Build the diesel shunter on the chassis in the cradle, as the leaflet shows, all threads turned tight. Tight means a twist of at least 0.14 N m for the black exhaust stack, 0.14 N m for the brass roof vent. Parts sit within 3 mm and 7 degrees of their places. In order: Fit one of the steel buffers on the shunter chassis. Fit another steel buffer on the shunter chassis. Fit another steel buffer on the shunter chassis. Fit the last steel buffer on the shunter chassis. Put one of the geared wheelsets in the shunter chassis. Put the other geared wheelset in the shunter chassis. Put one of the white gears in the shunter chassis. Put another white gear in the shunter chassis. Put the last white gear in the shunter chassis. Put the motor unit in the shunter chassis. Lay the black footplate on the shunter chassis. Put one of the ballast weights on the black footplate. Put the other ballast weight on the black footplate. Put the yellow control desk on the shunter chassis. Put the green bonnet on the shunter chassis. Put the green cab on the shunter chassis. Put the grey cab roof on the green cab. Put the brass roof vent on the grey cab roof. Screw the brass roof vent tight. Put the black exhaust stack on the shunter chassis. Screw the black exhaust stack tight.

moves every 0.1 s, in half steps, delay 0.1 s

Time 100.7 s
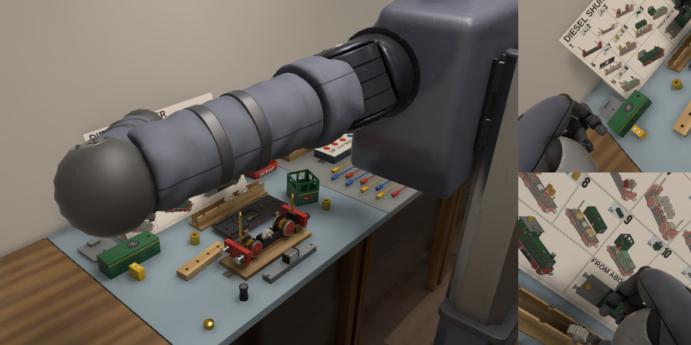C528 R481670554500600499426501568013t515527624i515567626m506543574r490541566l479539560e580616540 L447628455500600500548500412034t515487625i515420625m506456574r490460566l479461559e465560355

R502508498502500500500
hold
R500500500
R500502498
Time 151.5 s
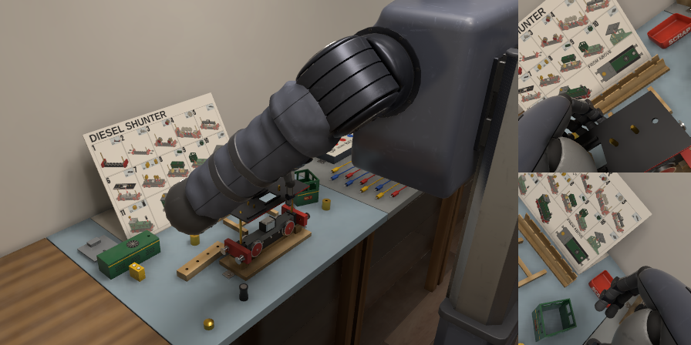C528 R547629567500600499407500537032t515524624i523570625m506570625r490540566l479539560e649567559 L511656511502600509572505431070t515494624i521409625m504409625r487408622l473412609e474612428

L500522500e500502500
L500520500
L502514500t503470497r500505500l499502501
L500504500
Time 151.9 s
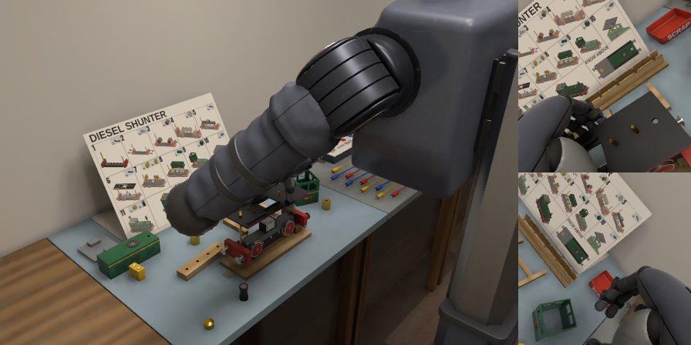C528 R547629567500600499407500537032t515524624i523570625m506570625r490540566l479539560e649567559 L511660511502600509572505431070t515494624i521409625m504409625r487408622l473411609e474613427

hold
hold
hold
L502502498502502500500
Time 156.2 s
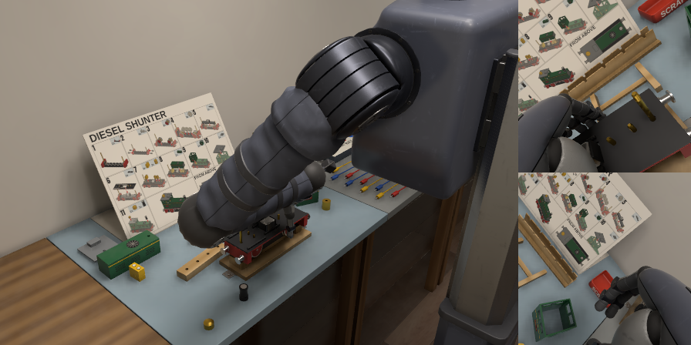C528 R547629567500600499407500537032t515524624i523570625m506570625r490540566l479539560e649567559 L511677510500600508572506431088t515504624i521401626m504402626r488401621l472401605e479617426

L498498500
L498486500
L498470500
L494458499498500500500e483484506
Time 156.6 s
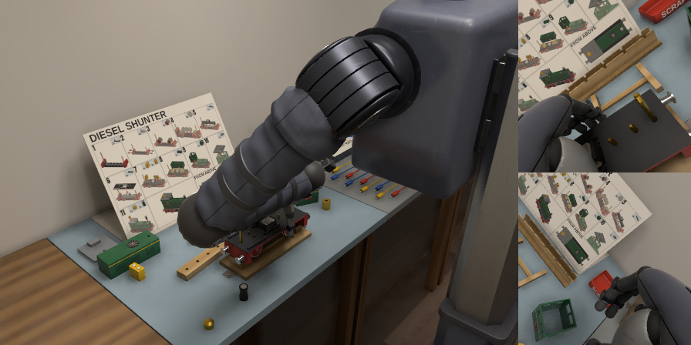C528 R547629567500600499407500537032t515524624i523570625m506570625r490540566l479539560e649567559 L511675510500600508572506431088t515505624i521401626m504401625r488401621l473401605e478616426

L486452498496500502500e479478508
L478460497494500501500
L476476497494498499500
L486490498496498500500
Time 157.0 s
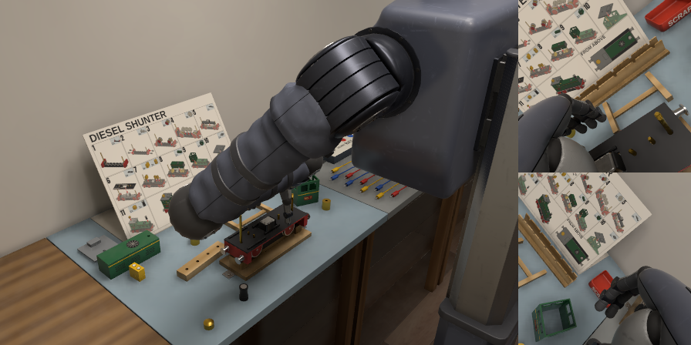C528 R547629567500600499407500537032t515524624i523570625m506570625r490540566l479539560e649567559 L507666510500600505573504431088t515505624i521401626m504401625r488401621l473401605e474612427

L496496500
hold
L500500500
hold
Lt500501500i500499500r500501500
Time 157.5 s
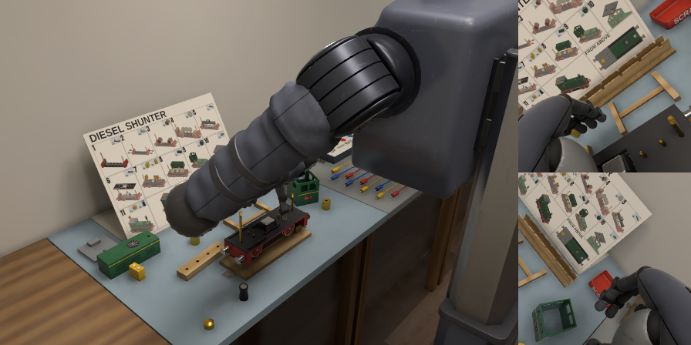C528 R547629567500600499407500537032t515524624i523570625m506570625r490540566l479539560e649567559 L506665510500600504573503432088t515505624i521401626m504401625r488402621l473401605e474612427

Lt500503500i501497500m501498500r500518498l500508503
Lt500505499i502494499m502495500r501547483l503534503
Lt501506499i503495499m502493500r502554458l507557482
Li502497499m502494500r502535451l506549457
Lr502513466l503523454
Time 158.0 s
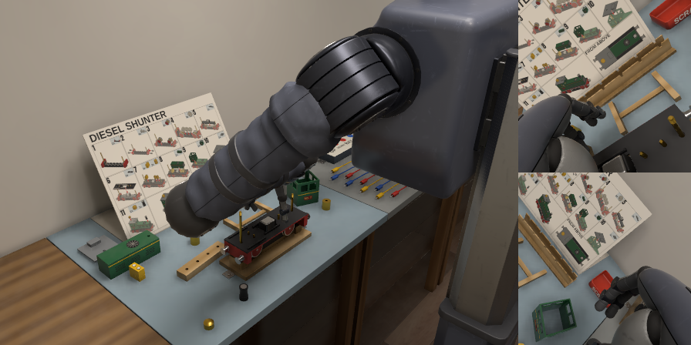C528 R547629567500600499407500537032t515524624i523570625m506570625r490540566l479539560e649567559 L506665510500600504573503432096t515511623i523395625m506396626r489455592l477450599e474612427

Lr501502488l500503474
Lr500500497l500499491
L498500500t500496501i500504500m500504499r500500496l500499496
L490498499t500488502i500512501m500512500
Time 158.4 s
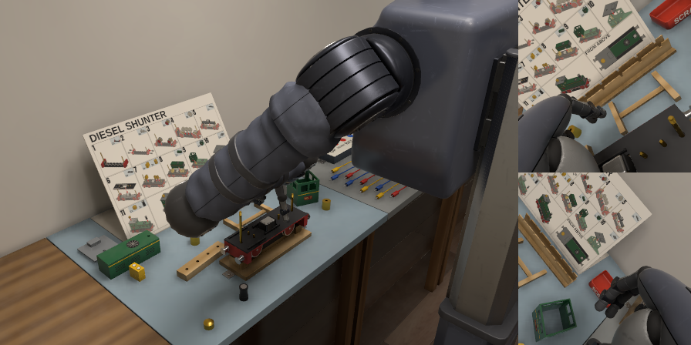C528 R547629567500600499407500537032t515524624i523570625m506570625r490540566l479539560e649567559 L506665510500600504573503432096t515512623i524396625m506394626r490460570l479462562e474612427

L480496500t500488501i500510500m500512500
L470494501498500500500t500487500m500513500r500500499
L457494503t499490500i500506499m500512500
L445496504498500500500t499489500i500510500m500512500
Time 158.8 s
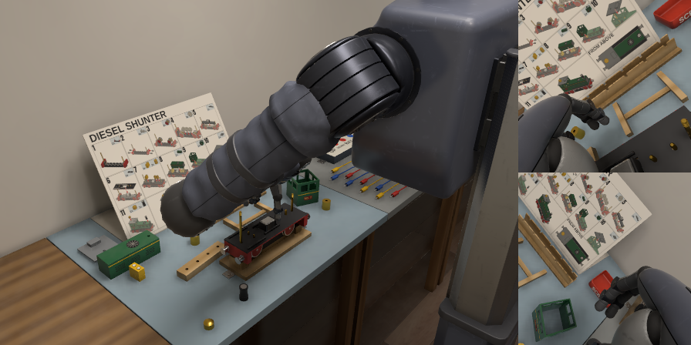C528 R547629567500600499407500537032t515524624i523570625m506570625r490540566l479539560e649567559 L501664510500600503573502432073t516497625i524408626m506409625r490460566l478461559e471610425

L437500503t500487500i500511500m500512500e474476485
L435502505i500511500m500512500e473476487
L431506504498500500500t500491500i500511500m500505500e480480486
L431512506t500498500i500505500m500505500e483482486
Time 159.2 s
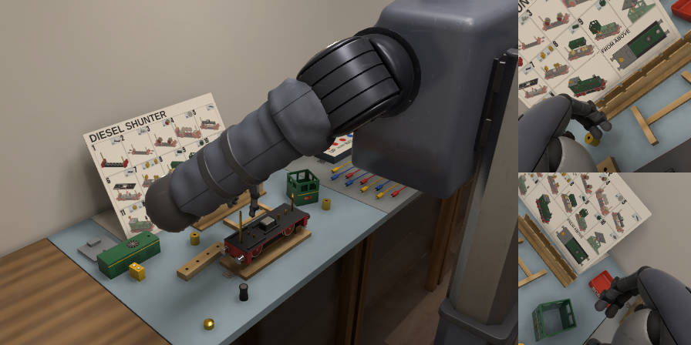C528 R547629567500600499407500537032t515524624i523570625m506570625r490540566l479539560e649567559 L487664511500600502573501432046t515484625i524422626m506424625r490460566l478461559e466605421

L433516506t500498500i500505500m500503500e485484488
L433518504500498500500t500501500i500501500m500501500
L435520505t500494499i500505499m500502499r500500499
L437522505498500500500t500497500i500501500m500501500r500499500
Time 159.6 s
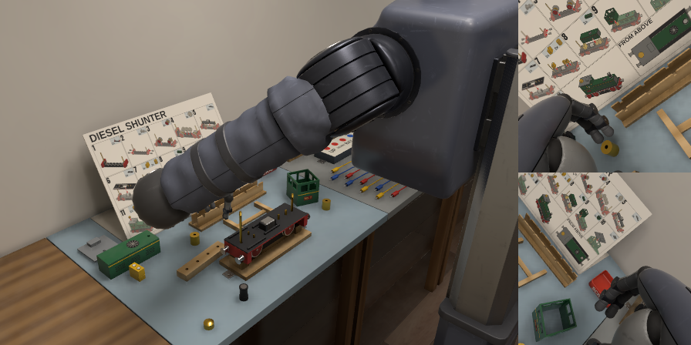C528 R547629567500600499407500537032t515524624i523570625m506570625r490540566l479539560e649567559 L472668512500600501573501432039t515482625i524427626m506427625r490460566l478461559e463602419

L441524505t500495499i500503499m500503499r500500499
L459528503t500501500i500499500m500499500r500500501
L478534501t500501500i500499500m500500501r499500500
L492532501500500502500m500499501r500500501
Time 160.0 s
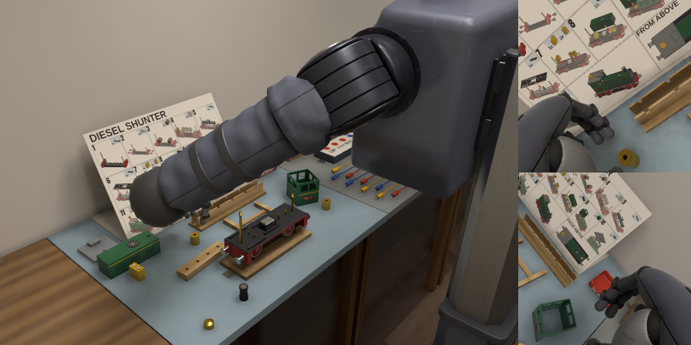C528 R546629567500600499407500537032t515524624i523570625m506570625r490540566l479539560e649567559 L461674513501600500573500432034t515478624i524430625m506428625r490460566l478461559e463603419

L498524500r500500499
L502512500r501500500e502500504
hold
hold
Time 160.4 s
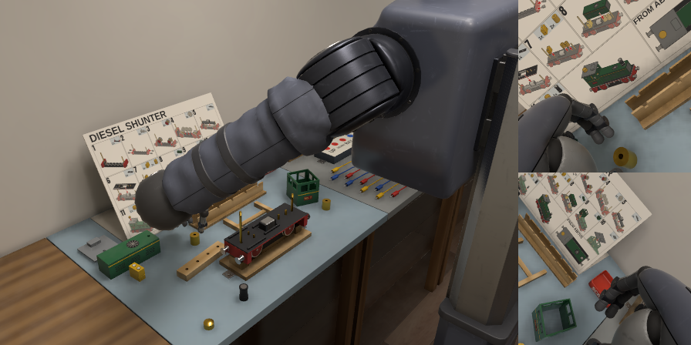C528 R547629567500600499407500537032t515524624i523570625m506570625r490540566l479539560e649567559 L461678513500600500573500432035t515479624i524429625m506428626r490460566l478461559e464603420

Lr499500500
L500502500
L500510500
L500520500
L500526500
